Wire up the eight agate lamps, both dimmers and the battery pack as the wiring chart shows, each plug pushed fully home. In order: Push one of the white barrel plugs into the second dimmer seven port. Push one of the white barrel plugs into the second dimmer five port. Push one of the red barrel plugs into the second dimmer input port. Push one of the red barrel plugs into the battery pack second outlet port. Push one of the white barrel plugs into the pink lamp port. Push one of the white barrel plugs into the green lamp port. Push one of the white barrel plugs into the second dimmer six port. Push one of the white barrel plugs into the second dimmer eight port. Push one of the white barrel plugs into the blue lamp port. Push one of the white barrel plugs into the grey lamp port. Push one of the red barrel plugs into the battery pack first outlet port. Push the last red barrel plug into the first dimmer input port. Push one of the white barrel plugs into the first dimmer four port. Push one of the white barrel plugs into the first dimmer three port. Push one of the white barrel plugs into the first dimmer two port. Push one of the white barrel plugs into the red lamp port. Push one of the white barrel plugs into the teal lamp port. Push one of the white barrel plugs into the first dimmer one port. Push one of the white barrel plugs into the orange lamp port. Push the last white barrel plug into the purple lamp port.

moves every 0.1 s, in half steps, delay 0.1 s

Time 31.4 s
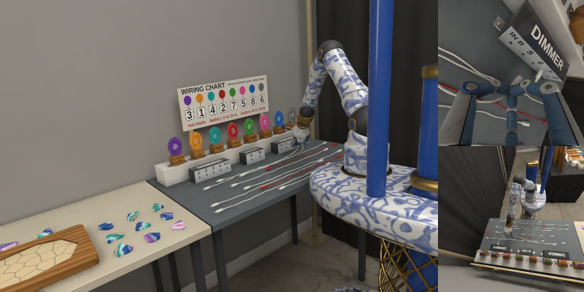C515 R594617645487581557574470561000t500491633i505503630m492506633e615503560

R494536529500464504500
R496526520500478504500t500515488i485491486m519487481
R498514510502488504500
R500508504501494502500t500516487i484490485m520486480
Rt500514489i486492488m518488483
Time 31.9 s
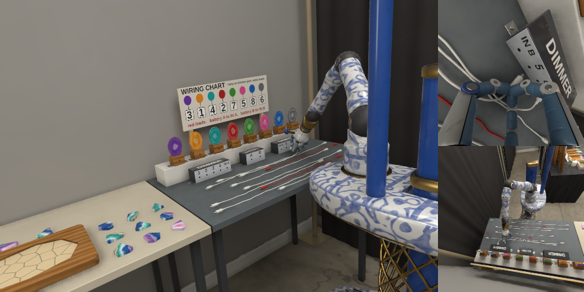C515 R592624652470580551554470578000t500491633i505503630m492506633e633514568

hold
hold
R494500505
R488498512
R487498515
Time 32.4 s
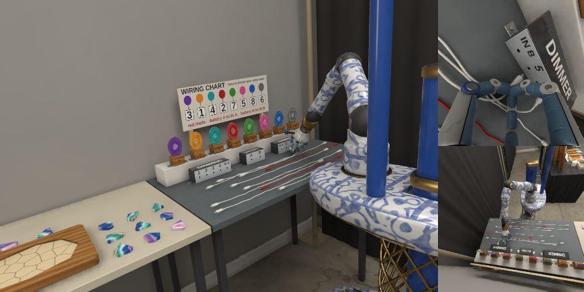C515 R592624653469580551554470579000t500491633i505503630m492507633e633515568

R491500513
R490500511
R493500512
R494500510
R492500511t500515488i485491487m519487481
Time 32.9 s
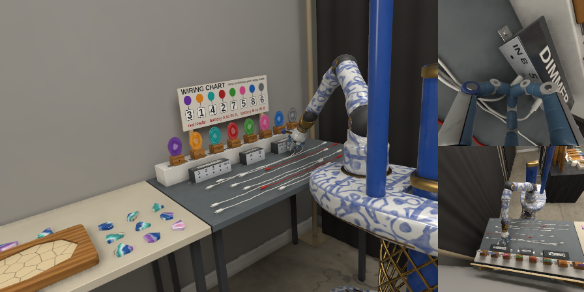C515 R589624656470580551554470579000t500491633i505503630m492507633e630517570

R488500512t500517486i483490484m521486478
R488500512t500519485i482489482m523485476
R489500514t500519484i481489481m524484475
hold
R494502510m524484474
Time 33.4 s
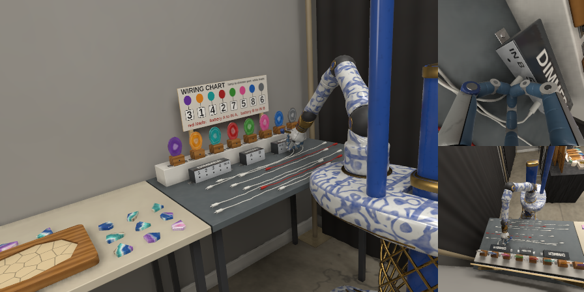C515 R588624658469580551554471579000t500491633i504503630m492506633e628518571

hold
hold
R495500504t500516486i484490484m521486478
R498500501t500503493i497498494m507494489
R501500497t500487499i514508502m490504498
R506498488t500481502i520512504m483508500
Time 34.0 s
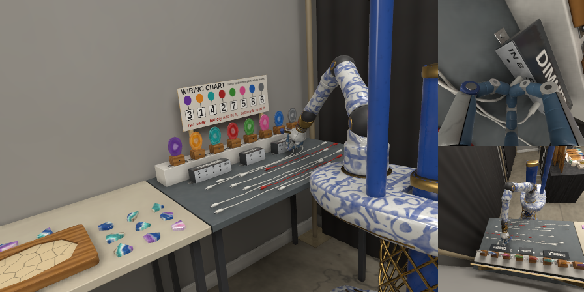C515 R588624658469580551554470579001t500490631i505503628m492506632e628517571

R514486478t500480504i518511505m481510502
R517472472500504500500t500490502i512507502m489506502
R522452467498522501500i505503500m496502500
R528436466497542499500t500501499i502501500
R537434475497554499500
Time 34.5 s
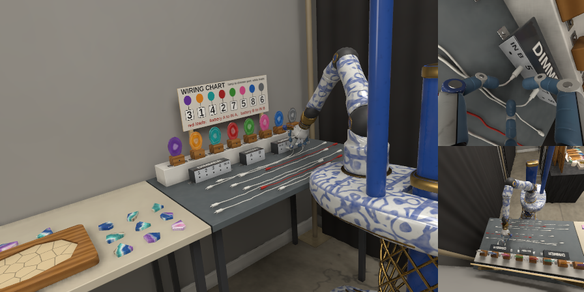C515 R592617651475580554562471573043t500470634i525515633m475515633e629510565

R550442489497558499500t500501499
R564456504497560499500
R573464513497560499500
R578472518499560498500
R579480522499560498500
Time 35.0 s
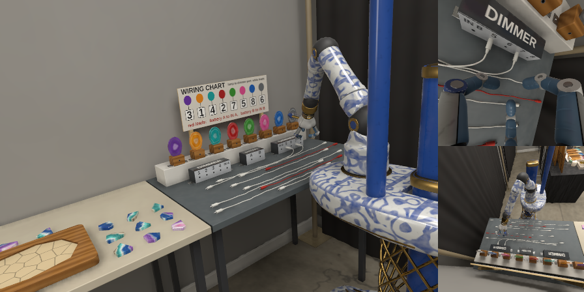C515 R609605650503582557590473534042t500471633i525515633m475514632e605499554

R580486523499560498500
R580494523498558496500
R582504523498558496500
R580512523498558496500
R575520522501558497500
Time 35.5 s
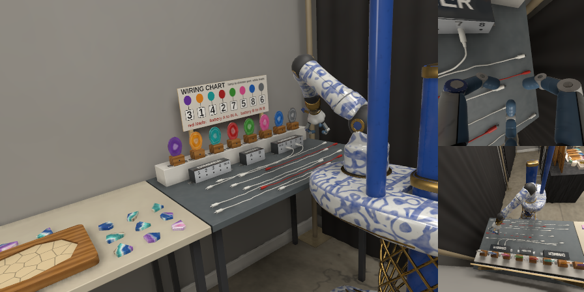C515 R631604656530583546595474484042t500471633i525515633m475514632e585512558

R566530517501554497500
R552538511499542498500
R540540505499530498500
R523528502501516497500
R511516499502508499500
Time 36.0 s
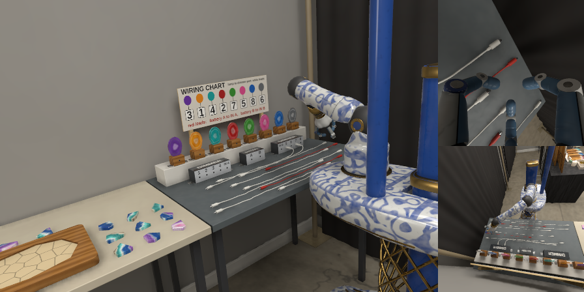C515 R646613658546583530582472450042t500471633i525515633m475514632e583533569

hold
hold
hold
R506508508t500503500i498498500m502499500
R512516516499498498500t500509500i493496500m507496500
R518526524t500512500i490494500m510494500
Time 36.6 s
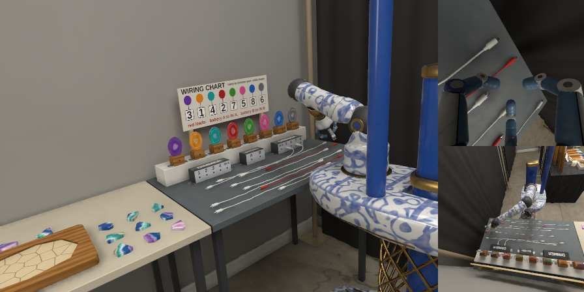C515 R646614659547583530581473448041t500472633i525514633m475514632e583536571

R520530528500498500500t500501500i497499500m503499500
R521534530500496500500t500503497i493496496m506497496
R520534528t500499500i498499500m502499500
R516534523t500502501i497498501m503498501
R512530516500498500500t500503501m502499502
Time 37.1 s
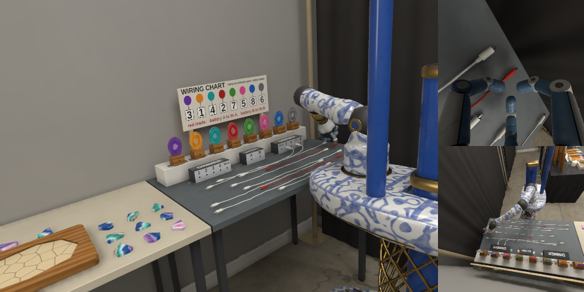C515 R652622666547583530582471450021t500481631i515509631m484509631e591545576

R509528509t500505497i494496496m506497496
R505526506t500512493i485491489m515491489
R502520504t500501499i498499499m502499499
R503512501t500497503i505503504m495502504
R502506499
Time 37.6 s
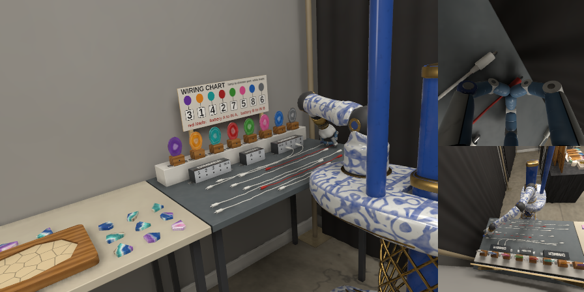C515 R654630669547583530582471451001t500489628i507503627m493504627e595551579

Rt500496503m494503505
Rt500496503
hold
Rt500501502i498499500m501499501
R498508501t500504501i496498500m504498500
R498512501t500505500m504497500
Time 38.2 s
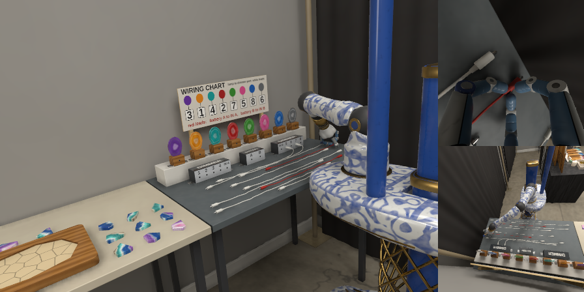C515 R654630669547583531582472451014t500486632i514508632m487508633e595551579

R502514499t500505500i496498500m504497500
R504514498t500504500i500500501m500499500
Rt500502498i495498497m504497497
R504516500t500502497i495497496m504496496
Rt500502498
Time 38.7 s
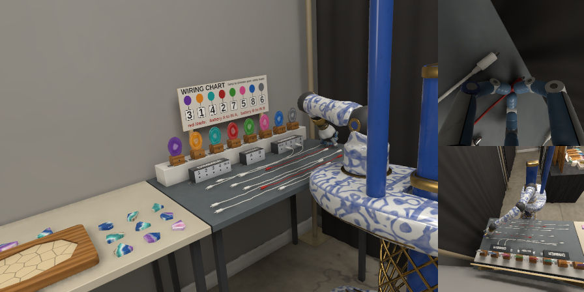C515 R653630669547583531582472451007t500491633i512507632m490507633e594552579

R504512500i496498499
R504506500i498499500
R504500498
R502490499t500503498i499500501
R499480498i499499501m504496497
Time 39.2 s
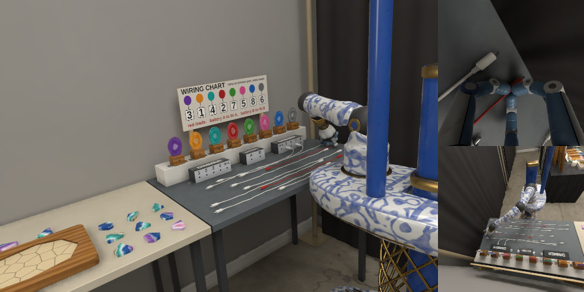C515 R653630669546583530582472451005t500490632i509505630m491506632e595551579

R496470497t500504497i498499500m505495496
R494468496t500505497i497498499m506494496
R495476498i495497496m507495495
Rt500506496i494497496m508494494
hold
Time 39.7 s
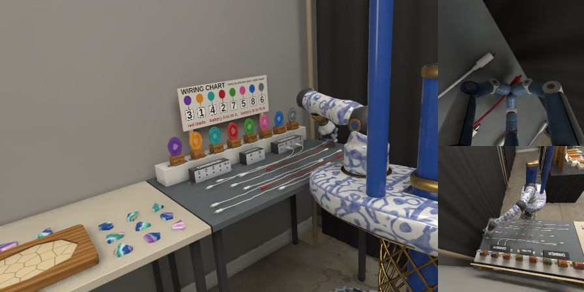C515 R653624668547583530582472451004t500490632i508504631m491506633e593547578

Rt500507496i495497497m509493493
R499496498t500508495m510493492
R494482496502494499500i494496496
R487464491502486499500t500509494i493496495m511492491
R472442484503476501500i492495494m512491490
